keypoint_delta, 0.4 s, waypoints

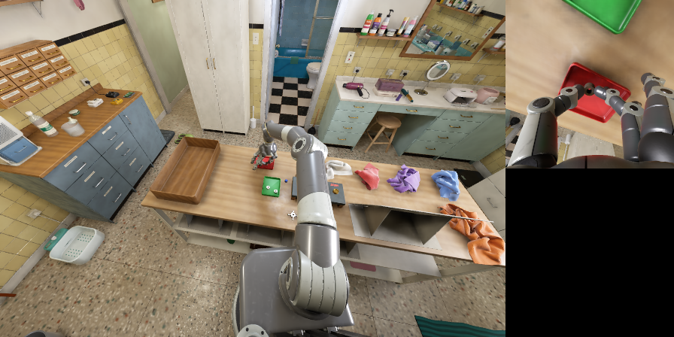R 96 877 780, 0 100 0, -97 0 -26, 15, tips 0 -21 175, 30 97 176, 0 18 177, -30 94 177. Base. Camera 925, 0 77 64, 100 0 0

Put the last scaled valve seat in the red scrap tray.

R501517500486500496515500503t500508497i500500500m500487495r500500500 B500500500
